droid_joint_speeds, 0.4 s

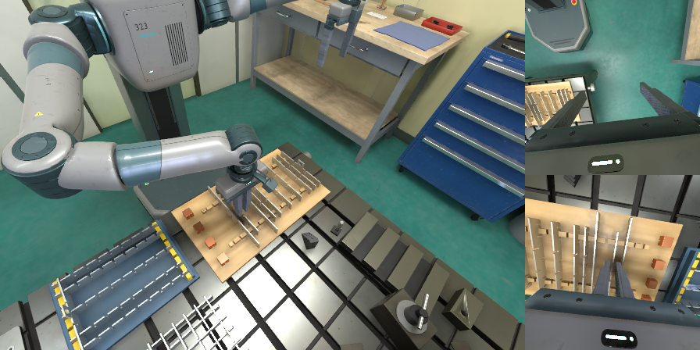R joints 83 26 -88 92 -97 89 68, 637 -104 61, 0 0 -100, -4 -100 0, 13. L joints 118 72 -95 111 -74 107 -138, 480 449 300, 0 0 -100, 0 100 0, 128. Torso joints 585. Base. Camera 907 -340 662, -42 48 -77, 69 72 8

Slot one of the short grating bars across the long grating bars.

[0.00, 0.00, 0.00, 0.01, 0.00, 0.00, 0.00, 0.90, 0.00, 0.00, 0.00, 0.00, 0.00, 0.00, 0.00, 0.00, 0.000, 0.000, 0.000, 0.000]
